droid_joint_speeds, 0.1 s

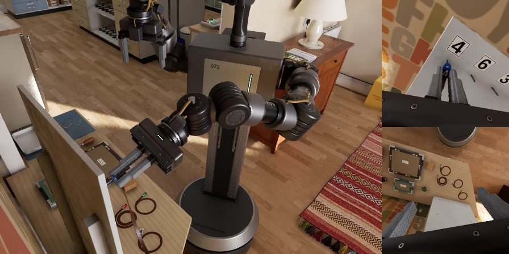R joints 166 20 -129 99 -84 66 147, 394 -231 1361, 0 0 -100, 0 100 0, 110. L joints 98 -1 -65 55 -38 -31 -70, 800 -96 1318, 85 -47 -26, -38 -87 33, 12. Torso joints 749. Camera 1109 135 1730, -76 -22 -62, -30 95 3

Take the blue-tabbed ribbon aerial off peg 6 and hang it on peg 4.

[0.00, -0.01, 0.00, 0.00, 0.00, 0.00, 0.00, 0.00, 0.01, -0.05, -0.02, -0.15, 0.06, 0.09, -0.07, 0.92, 0.000]
